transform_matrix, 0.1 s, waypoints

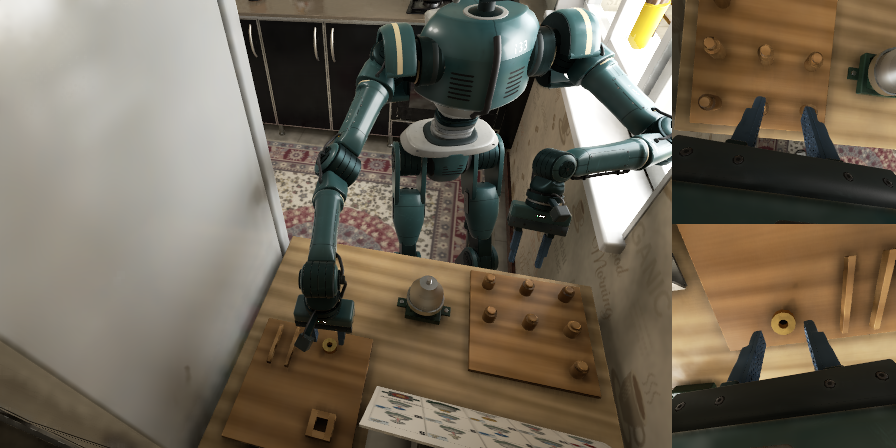R 600 -429 60, 1 0 -100, -22 -97 0, 46. L 490 16 125, 44 -19 -88, -40 -91 -1, 43. Base. Camera 987 -394 820, -68 0 -73, 6 100 -6
right matrix: 0.974 -0.225 0.009 0.600 -0.225 -0.974 -0.004 -0.429 0.010 0.002 -1.000 0.060; gripper: 0.046
left matrix: 0.801 -0.405 0.441 0.490 -0.359 -0.914 -0.188 0.016 0.479 -0.008 -0.878 0.125; gripper: 0.043
base: 0.000 0.000 0.000

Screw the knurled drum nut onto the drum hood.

right matrix: 0.977 -0.214 0.016 0.600 -0.214 -0.977 -0.003 -0.427 0.016 -0.001 -1.000 0.032
left matrix: 0.800 -0.408 0.440 0.490 -0.362 -0.913 -0.189 0.016 0.479 -0.008 -0.878 0.125
